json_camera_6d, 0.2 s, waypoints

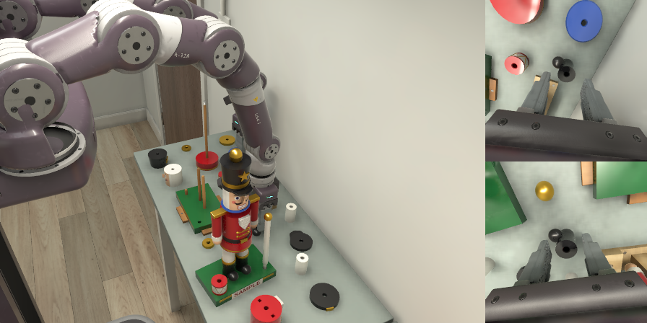R 37 142 1062, -2 81 59, -45 -53 72, 48. L 20 -35 1240, -2 81 59, 82 -32 47, 48. Base. Camera 780, 1 -81 -59
{"right": {"position": [0.037, 0.142, 1.062], "rotation": [-0.891, 0.249, -0.379, -0.453, -0.531, 0.716], "gripper": 0.048}, "left": {"position": [0.020, -0.035, 1.240], "rotation": [-0.568, -0.491, 0.661, 0.823, -0.320, 0.469], "gripper": 0.048}, "base": [0.000, 0.000, 0.000]}

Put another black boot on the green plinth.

{"right": {"position": [0.037, 0.142, 1.062], "rotation": [-0.895, 0.245, -0.372, -0.445, -0.534, 0.719], "gripper": 0.025}, "left": {"position": [0.021, -0.034, 1.241], "rotation": [-0.568, -0.491, 0.661, 0.823, -0.319, 0.470], "gripper": 0.048}, "base": [0.000, 0.000, 0.000]}
